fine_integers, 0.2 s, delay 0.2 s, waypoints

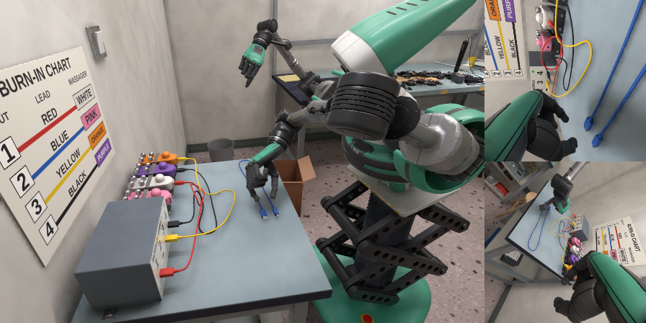R 376 -401 242, 40 -14 -90, 34 94 1, 11, tips 15 28 124, 15 66 126, 7 43 74, -10 40 66, -21 39 59. L 461 58 56, 5 71 -71, -100 8 0, 15, tips 15 -25 124, 15 -68 126, 6 -43 74, -10 -40 66, -21 -39 59. Base. Camera 637 606 489, -19 -85 -49, -97 24 -4
37574,-40055,24202,4745,26633,-948,1123,1478,2811,12417,1535,6577,12559,663,4291,7370,-979,4016,6578,-2118,3944,5946,46071,5773,5588,-16806,18181,7026,1541,1474,-2521,12430,1538,-6815,12567,628,-4309,7363,-997,-3993,6604,-2107,-3929,5943,0,0,0

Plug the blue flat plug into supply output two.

37609,-40013,24224,4614,26604,-906,1148,1489,2707,12444,1528,6552,12556,659,4299,7388,-985,4032,6582,-2089,3943,5947,46682,5908,2369,-16799,18193,7030,1431,1487,-2547,12504,1547,-6807,12591,590,-4353,7295,-1002,-3984,6598,-2077,-3933,5952,-9,14,-1
